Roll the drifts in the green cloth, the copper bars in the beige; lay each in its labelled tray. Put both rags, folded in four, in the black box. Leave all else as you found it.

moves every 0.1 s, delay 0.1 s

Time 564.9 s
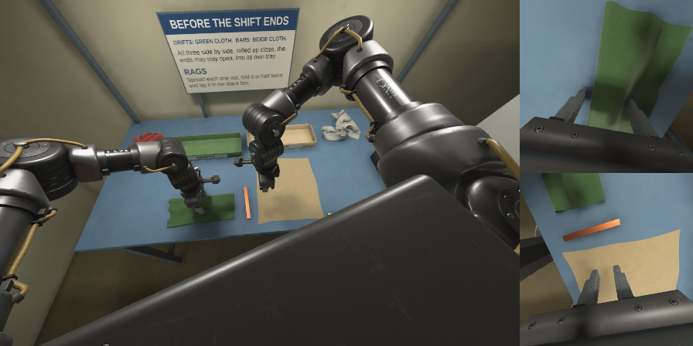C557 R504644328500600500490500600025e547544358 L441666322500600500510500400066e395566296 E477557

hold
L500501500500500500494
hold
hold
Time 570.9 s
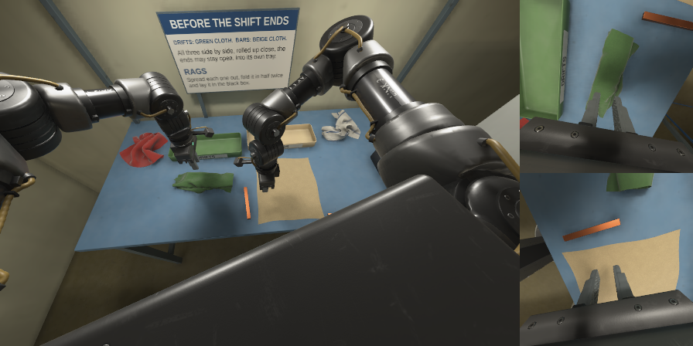C557 R504644328500600500490500600025e547544358 L439635347500600500510500400023e405541302 E477557

hold
hold
hold
hold
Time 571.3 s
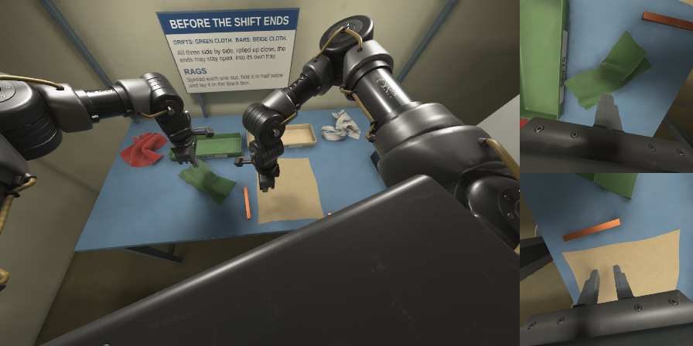C557 R504644328500600500490500600025e547544358 L439635347500600500510500400000e405542302 E477557

hold
hold
hold
hold
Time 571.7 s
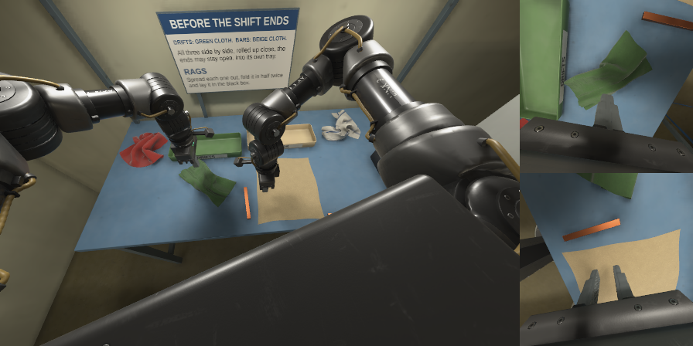C557 R504644328500600500490500600025e547544358 L439635347500600500510500400000e405542302 E477557

hold
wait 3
R490504499501505504504 L492506503500505500510
R481508498502511507507 L485511506500510500515
R476510497502513509500 L481514507500512500500
